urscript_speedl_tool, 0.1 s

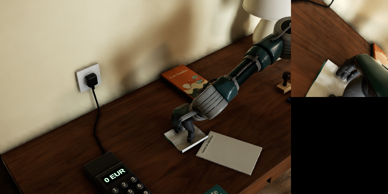R 77 843 869, 4 100 3, -55 0 84, 42, tips 15 18 125, 21 75 125, 4 75 125, -12 76 122, -28 78 109. Camera 1758, -3 62 78, 100 6 0

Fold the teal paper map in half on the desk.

speedl(in_tool([0.001, 0.003, -0.026, 0.00, 0.00, 0.00]), a=5)
rq_move(145)
set_thumb([0.000, 0.000, 0.000])
set_index([0.003, 0.009, 0.003])
set_middle([0.000, 0.000, 0.000])
set_ring([0.000, 0.000, 0.000])
set_little([0.000, 0.000, 0.000])
